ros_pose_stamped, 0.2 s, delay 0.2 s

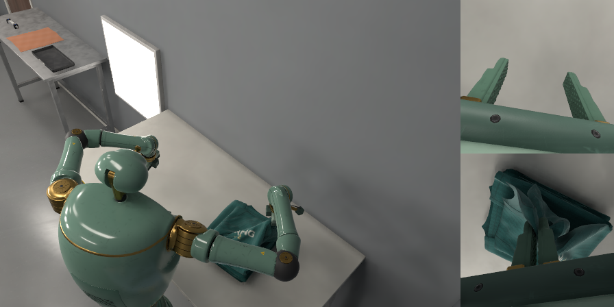R 375 -476 265, 18 -1 -98, -94 -31 -17, 5. L 490 173 198, 13 12 -98, 99 -10 11, 71. Base. Camera -574 -545 1496, 70 21 -68, 33 -94 5
right_pose: {position: {x: 0.3753, y: -0.4760, z: 0.2651}, orientation: {x: -0.805, y: 0.587, z: -0.077, w: 0.048}}
right_gripper: {position: 0.0046}
left_pose: {position: {x: 0.4896, y: 0.1728, z: 0.1982}, orientation: {x: -0.738, y: -0.669, z: -0.089, w: 0.004}}
left_gripper: {position: 0.0708}
base: {forward: 0.0000, left: 0.0000, turn_left: 0.000}

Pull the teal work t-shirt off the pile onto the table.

right_pose: {position: {x: 0.3307, y: -0.4829, z: 0.2872}, orientation: {x: -0.718, y: 0.687, z: -0.092, w: 0.060}}
right_gripper: {position: 0.0018}
left_pose: {position: {x: 0.5331, y: 0.2075, z: 0.1954}, orientation: {x: -0.833, y: -0.541, z: -0.115, w: 0.018}}
left_gripper: {position: 0.0628}
base: {forward: 0.0000, left: 0.0000, turn_left: 0.001}
